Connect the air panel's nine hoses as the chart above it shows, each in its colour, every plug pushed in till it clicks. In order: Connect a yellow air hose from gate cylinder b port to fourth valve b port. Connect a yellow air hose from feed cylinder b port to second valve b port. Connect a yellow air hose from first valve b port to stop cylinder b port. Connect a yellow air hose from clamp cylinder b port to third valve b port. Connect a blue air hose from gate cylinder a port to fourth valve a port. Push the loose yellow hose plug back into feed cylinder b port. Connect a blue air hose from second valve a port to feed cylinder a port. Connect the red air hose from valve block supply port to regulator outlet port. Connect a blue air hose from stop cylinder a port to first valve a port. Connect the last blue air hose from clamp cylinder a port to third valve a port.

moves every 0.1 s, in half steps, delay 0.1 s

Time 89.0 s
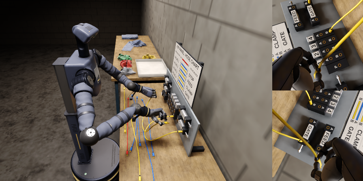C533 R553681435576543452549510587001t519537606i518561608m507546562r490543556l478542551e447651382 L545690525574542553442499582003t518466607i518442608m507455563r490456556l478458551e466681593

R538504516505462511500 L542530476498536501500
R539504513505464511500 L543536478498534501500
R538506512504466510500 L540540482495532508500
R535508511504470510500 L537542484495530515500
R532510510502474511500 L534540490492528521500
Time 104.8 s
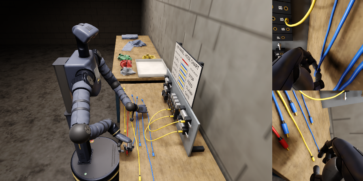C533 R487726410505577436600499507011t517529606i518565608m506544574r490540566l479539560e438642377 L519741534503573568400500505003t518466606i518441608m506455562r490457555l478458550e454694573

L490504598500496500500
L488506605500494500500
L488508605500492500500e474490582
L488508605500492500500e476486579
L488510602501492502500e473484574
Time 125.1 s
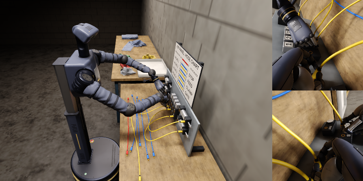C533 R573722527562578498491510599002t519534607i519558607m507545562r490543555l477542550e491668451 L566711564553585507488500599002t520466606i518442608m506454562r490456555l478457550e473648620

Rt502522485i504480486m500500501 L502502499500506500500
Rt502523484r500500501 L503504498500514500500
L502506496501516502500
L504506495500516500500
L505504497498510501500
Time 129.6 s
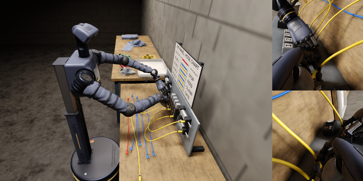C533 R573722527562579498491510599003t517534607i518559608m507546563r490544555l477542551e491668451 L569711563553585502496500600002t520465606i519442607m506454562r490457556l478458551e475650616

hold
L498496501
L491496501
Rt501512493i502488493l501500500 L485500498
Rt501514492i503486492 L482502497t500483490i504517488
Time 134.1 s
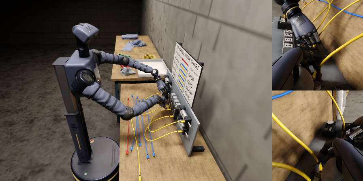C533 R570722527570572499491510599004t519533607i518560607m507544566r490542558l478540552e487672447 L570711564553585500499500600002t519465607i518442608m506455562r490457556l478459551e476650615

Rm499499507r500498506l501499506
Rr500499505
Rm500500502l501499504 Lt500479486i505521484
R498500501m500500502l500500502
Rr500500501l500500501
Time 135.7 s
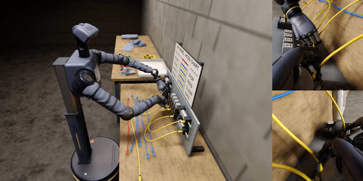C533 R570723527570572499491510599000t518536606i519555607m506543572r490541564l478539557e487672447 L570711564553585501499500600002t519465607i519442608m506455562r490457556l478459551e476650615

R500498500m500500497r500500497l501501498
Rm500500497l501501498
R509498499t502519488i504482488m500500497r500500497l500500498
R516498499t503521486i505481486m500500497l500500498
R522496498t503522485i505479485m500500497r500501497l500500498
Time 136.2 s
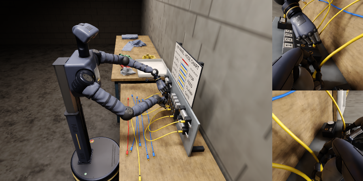C533 R570723527569572499491510599000t518537605i519554607m506543568r490541560l479540554e488672448 L570711564553585501499500600002t519465607i518442608m506455562r490457556l478459551e476650615

R527494497t503521487m500500497l500501498
R524494497i504481487m500500497r500501498
Rm500501498r500501498l500501499
Rl500501499
hold
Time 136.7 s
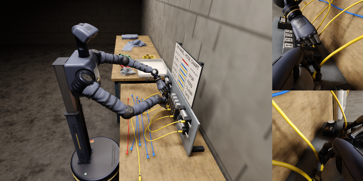C533 R572723527569572499490510599000t519538604i520554606m506544563r490542556l478541551e488671449 L570711564553585501499500600002t519465607i518442608m506455562r490457556l478459551e476650615

hold
L496498500
L490498499
L486498500
L486500500
L491504501t500480487i504520485
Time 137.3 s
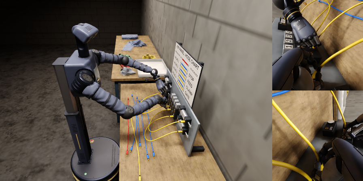C533 R572723527569572499490510599000t519538604i520554606m506544563r490542556l478542551e488671449 L567710564553585501499500600001t518465606i518442608m506455562r490457556l478459551e474649617

Lt499485490i503517488m500499499r500499499l501499499
Lt499489493i503513491l500499499
Lt500492496i502511493
Lt502493498
Li502511493m500500501l501500501
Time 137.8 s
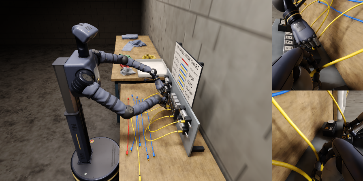C533 R572723527569572499490510599000t519538604i520554606m506544563r490542556l478542551e488671449 L566710563553585501499500600001t514464605i520442608m506454562r490456555l477458550e474650618

L504504500
L507504500
Lt503492497r500501501
hold
hold
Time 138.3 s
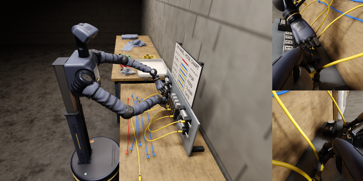C533 R572723527569572499490510599000t519538604i520554606m506544563r490542556l478542551e488671449 L567710563553585501499500600002t515465606i518442608m506454562r490457556l478458551e474650617

hold
L503510501500492500500
L501516502500486500500
L498518501501486502500
L500516500501486502500
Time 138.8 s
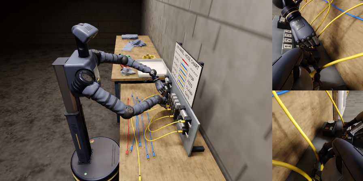C533 R572723527569572499490510599000t519538604i520554606m506544563r490542556l478542551e488671449 L566712564553585504492500600002t515465606i518442608m506454562r490457556l478458551e473650618

L506512501t503491496i502510493
L508506502
L510502501
L512502500
L513502501
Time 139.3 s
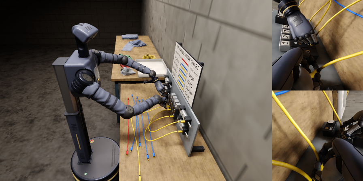C533 R572723527569572499490510599000t519538604i520554606m506544563r490542556l478542551e488671449 L567714564552585507488500599002t516466606i518443608m506454562r490457556l478458551e474650617

L510502501
L509498499
L509494499
L507492500
L506492501t503490496i503511493
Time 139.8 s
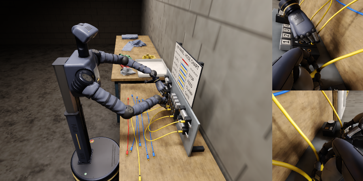C533 R572723527569572499490510599000t519538604i520554606m506544563r490542556l478542551e488671449 L569713564552585507488500599002t516466606i518442608m506454562r490457556l478458551e475650616

L506492501t503488494i503513491
L504492500t503485493i503515489
Lt501489495i499511492r499500499
Li502512492
Lt502486492i503514490
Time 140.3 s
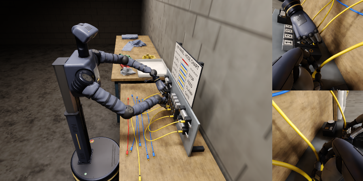C533 R572723527569572499490510599000t519538604i520554606m506544563r490542556l478542551e488671449 L569711563552585507488499599003t517466606i518442608m506454562r490457556l478458551e475649617

Lt503483491i504516489
L507500503499498498500t503480488i504519486
L512500504500498488500t503478486i504520484
L518500506502500477500e490502511
L520500506504500472500
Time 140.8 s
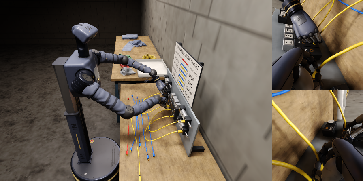C533 R572723527569572499490510599000t519538604i520554606m506544563r490542556l478542551e488671449 L570711564557582507487500599003t518466606i519442608m506454562r489457555l478458551e474650618

L521498508504498472500
L520496509502498480500
hold
hold
hold
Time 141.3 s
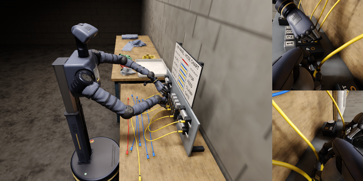C533 R572723527569572499490510599000t519538604i520554606m506544563r490542556l478542551e488671449 L572711564568572508488500599003t519466606i519442607m506454562r489457555l478458551e472651619

hold
L505500504t500489494i501512493
L495502503t500501500i500501500
L483504503t501502500i501499500
L472504501
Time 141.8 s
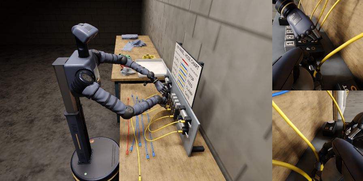C533 R572723527569572499490510599000t519538604i520554606m506544563r490542556l478542551e488671449 L571711564569572509487500599004t519466606i518441608m506454562r489457555l478458551e471650621

L478504499
Lt500499500
Lt499499500i500499500m500501505r500502504l501502503
Li499499500m500501506r500501503l501503504
Lt498496500i499504500m500502511r501502510l501503508
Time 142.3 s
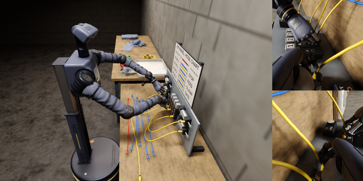C533 R572723527569572499490510599000t519538604i520554606m506544563r490542556l478542551e488671449 L567711564569572509487500599004t519467606i519440607m506455565r490458557l478459552e469649623

L506504501t499495500
L508504502i500505500r500501506
Li500501500
L508502502t500499499i501504498
L513502501t501490494i503513492m500500498r500500498l500499498
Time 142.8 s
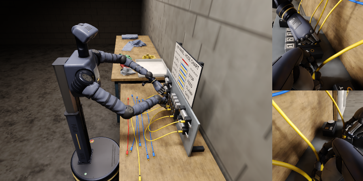C533 R572723527569572499490510599000t519538604i520554606m506544563r490542556l478542551e488671449 L568711564569572509487500599000t518463606i518443608m506457574r490460566l479461559e470650622

L518502503t502482488i504520486m500500497r500500497l501500497
L523500507t502479486i505521484m500500497l501500497
L527498509t502479486i505521485m500500497r500500497l501500498
L526498507m500500497r500500497l500500498
Lt502481489i504520487m500500497l500500498
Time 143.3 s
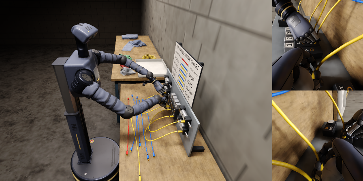C533 R572723527569572499490510599000t519538604i520554606m506544563r490542556l478542551e488671449 L569712564568573508488500599000t519461603i519445606m507457570r490460562l479461556e470651620

Lm500500497r500500497l500500498
Lm500500497l500499498
R518494498t502520488m500501499r499501500 L518496506t502482490i504519488l500500498
R510498501t501514493i502487492m500500502r499500501l500499501 L509498504500500500500t501488494i503513492m500500501r500500501l501500500
R501498502500500500500t500501501i500500499m500500506r500499506l500499503 L500498500t499500502i500501499m500500505r500499503l500500503
R491486501t499492503i498510501m500499510l501498507e502494485 L490486499t499509503i499491501m500500503r500501504l500501504e497480514
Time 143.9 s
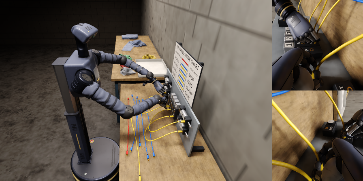C533 R572723527570572499491510599000t519538604i520554606m506545564r490542557l478541552e488672448 L569712564568573508488500599000t519461603i519445606m507457567r490460560l479461553e470651621

R479470501t499490504i498512502m500499508r500499508 L479470497500500500500t499510504i499490502m500500502r500501503e493468523
R463452502t499490503i498511501r500499505 L465450496t499511503i498490501m500500502r500501503l500500502e485458533
R447444495t499496500i499504501m500500502r500499503l500500502 L449442494t499504501i499496501m500500505l501500502
R434456473501506502500r500500501 L433456490500496500500i500499500
R426480450501512502500i500498500r500500501l500500501 L419484484499490503500t500499499i500501500r500499501l500500502
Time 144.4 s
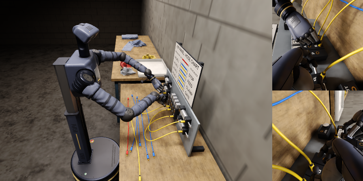C533 R563713526570572499491510599012t517528608i517566608m506543574r490540565l479539559e486672438 L560702563568572509488500599012t517472607i517434608m507457573r490461565l479461558e465642630

R432494429503520501500t500501499 L423500482499482503500i500501500r500499501
R441500417502526499500 L433506483498476501500i500501500r500499501
R448504410502530499500 L440508483500472500500
R453506407503532501500 L446508485500470500500
R459506405501532502500 L450510484499470498500
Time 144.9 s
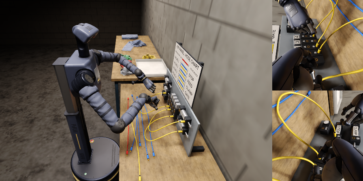C533 R546711505568572486512507599010t517529606i517565608m506544574r490540566l479539559e470679419 L541702559564573521469500595011t517472606i517435608m507457575r490460566l478461559e454654633

R463508403500532500500 L453514482500472500500
R466510404502532499500 L453514482498472501500
R466510404503532501500 L456514483498472501500
R467508402502532499500 L456516483500472500500
R467510402500532500500 L458516482500472500500
